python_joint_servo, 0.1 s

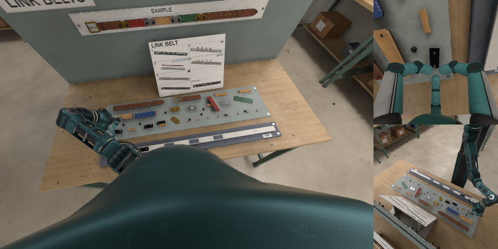R joints -49 39 67 -41 -100 -102, 467 333 33, 0 0 -100, -77 63 0, 15, tips 0 -16 136, 14 8 136, -14 8 136. Torso joints 695. Base. Head -8 62. Camera 93 -9 713, 46 -7 -89, -15 -99 0
arm.servo_j([-0.849, 0.675, 1.167, -0.713, -1.753, -1.774])
arm.gripper.move(0.015)
arm.move_thumb(0.000, -0.016, 0.136)
arm.move_index(0.014, 0.008, 0.136)
arm.move_middle(-0.014, 0.008, 0.136)
torso.move(0.695)
base.move(0.000, 0.000, 0.000)
head.move(-0.146, 1.089)

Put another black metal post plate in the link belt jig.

arm.servo_j([-0.848, 0.672, 1.167, -0.712, -1.750, -1.771])
